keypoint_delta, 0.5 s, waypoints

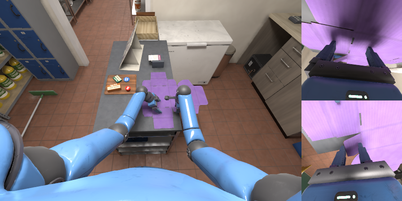R 192 785 451, 3 100 8, -3 -8 100, 40. L 64 817 491, 54 84 3, -5 0 100, 93. Base. Camera 837, 0 83 55, 100 0 0

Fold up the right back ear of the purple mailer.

R491481569514499506514499497 L501511500499502500497500491 B500500500
